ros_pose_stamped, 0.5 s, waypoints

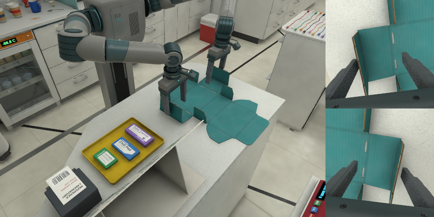R 668 -143 51, -1 10 -100, 8 -99 -10, 96. L 643 148 51, 1 -9 -100, 9 -99 10, 96. Base. Camera 1212 -675 718, -57 48 -67, 66 75 -2
right_pose: {position: {x: 0.6678, y: -0.1431, z: 0.0506}, orientation: {x: -0.998, y: -0.042, z: 0.002, w: 0.050}}
right_gripper: {position: 0.0959}
left_pose: {position: {x: 0.6435, y: 0.1483, z: 0.0507}, orientation: {x: 0.998, y: 0.043, z: 0.001, w: 0.048}}
left_gripper: {position: 0.0962}
base: {forward: 0.0000, left: 0.0000, turn_left: 0.000}

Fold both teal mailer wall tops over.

right_pose: {position: {x: 0.6664, y: -0.1310, z: 0.0186}, orientation: {x: -0.998, y: -0.042, z: -0.001, w: 0.035}}
left_pose: {position: {x: 0.6448, y: 0.1364, z: 0.0185}, orientation: {x: 0.998, y: 0.044, z: -0.002, w: 0.035}}
base: {forward: 0.0001, left: 0.0000, turn_left: 0.000}
